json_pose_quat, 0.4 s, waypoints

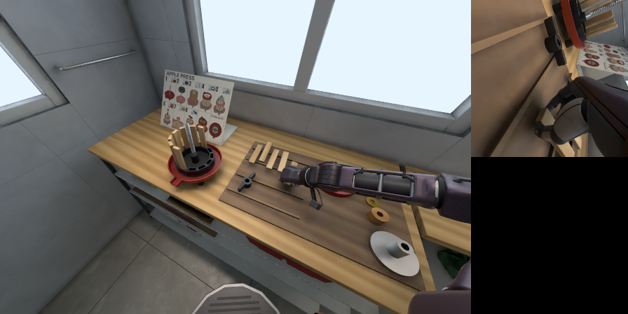R 487 -221 25, 37 -22 -90, 51 86 0, 12, tips 12 22 105, 13 57 105, 6 36 61, -8 34 54, -18 33 49. Base. Camera 132 -6 524, 71 -3 -70, -4 -100 0
{"arm": {"position": [0.487, -0.221, 0.025], "rotation": [0.214, 0.259, 0.940, -0.059], "gripper": 0.012, "thumb": [0.012, 0.022, 0.105], "index": [0.013, 0.057, 0.105], "middle": [0.006, 0.036, 0.061], "ring": [-0.008, 0.034, 0.054], "little": [-0.018, 0.033, 0.049]}, "base": [0.000, 0.000, 0.000]}

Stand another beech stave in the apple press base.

{"arm": {"position": [0.498, -0.229, 0.075], "gripper": 0.000, "thumb": [0.013, 0.027, 0.104], "index": [0.014, 0.052, 0.105], "middle": [0.006, 0.036, 0.059], "ring": [-0.008, 0.034, 0.053], "little": [-0.018, 0.033, 0.048]}}
